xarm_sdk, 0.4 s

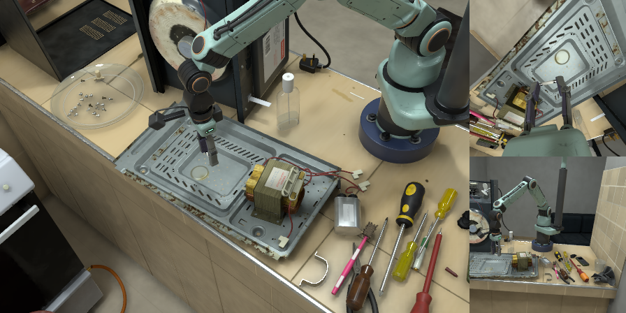R 423 80 111, 1 0 -100, 42 -91 0, 31. Camera 364 733 873, 1 -64 -77, -99 9 -8
arm.set_servo_cartesian([422.6, 79.5, 110.6, 179.9, -0.3, 24.6])
arm.set_gripper_position(287)

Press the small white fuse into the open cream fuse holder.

arm.set_servo_cartesian([327.4, 128.4, 144.3, 179.9, 0.0, -4.9])
arm.set_gripper_position(200)
